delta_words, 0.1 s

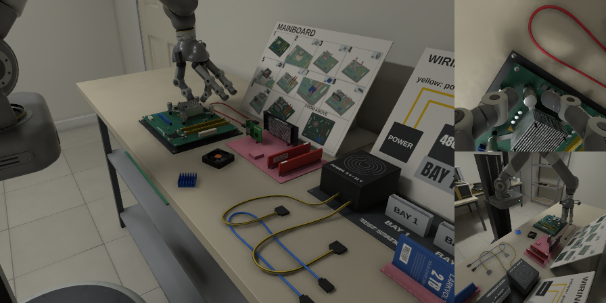R -107 375 1081, 11 99 -6, 89 -12 -45, 26, tips 0 -26 176, 30 118 163, 0 23 178, -30 120 161. Camera 434, -1 47 88, 100 2 0

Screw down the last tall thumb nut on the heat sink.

R near 1 ccw 18 close 1t500499500i500506495m500500500r500504497
